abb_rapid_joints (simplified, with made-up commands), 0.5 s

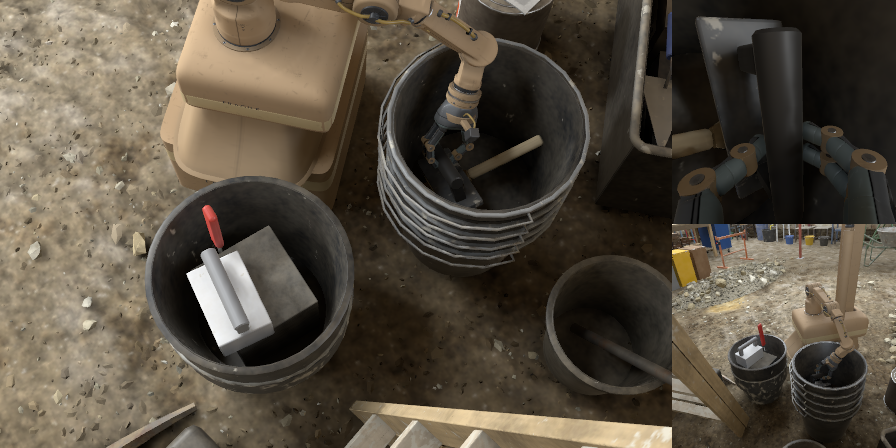R joints -94 89 41 -59 75 160, 157 392 329, 56 -8 -82, 33 -89 31, 21, tips 0 -18 121, 10 17 122, -10 18 122. Torso joints 17. Camera 905 371 1817, -36 -9 -93, -23 97 -1
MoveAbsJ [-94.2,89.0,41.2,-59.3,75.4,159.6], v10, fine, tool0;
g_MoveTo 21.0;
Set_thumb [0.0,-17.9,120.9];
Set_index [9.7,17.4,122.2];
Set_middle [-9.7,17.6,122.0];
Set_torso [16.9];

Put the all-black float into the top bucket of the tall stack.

MoveAbsJ [-94.6,92.4,38.8,-60.3,74.6,162.1], v30, fine, tool0;
g_MoveTo 5.3;
Set_thumb [0.0,5.6,109.7];
Set_index [9.7,-3.5,113.1];
Set_middle [-9.7,-2.8,113.7];
